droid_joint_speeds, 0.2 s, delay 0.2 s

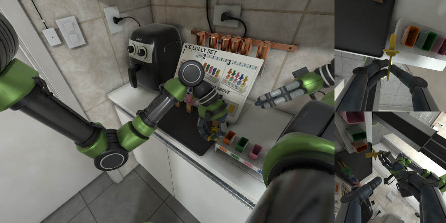R joints -7 64 33 43 -103 -163, 640 3 1171, -80 45 -41, -60 -46 66, 36, tips 0 -27 146, 12 26 146, -12 26 147. L joints -9 12 116 39 -99 138, 511 69 1043, -1 -10 -100, 37 -92 9, 0, tips 0 6 145, 12 -10 147, -12 -10 147. Torso joints 698. Base. Camera 218 -169 1489, 36 66 -66, 83 -54 -9

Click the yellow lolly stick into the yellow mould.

[0.00, 0.00, 0.00, 0.00, 0.00, 0.00, 0.72, 0.000, 0.000, 0.000, 0.000, 0.000, 0.000, 0.000, 0.000, 0.000, 0.29, -0.15, -0.14, 1.02, 0.21, -1.22, 1.00, 0.000, 0.000, 0.000, 0.000, 0.000, 0.000, 0.000, 0.000, 0.000, 0.000, 0.000, 0.000, 0.00]
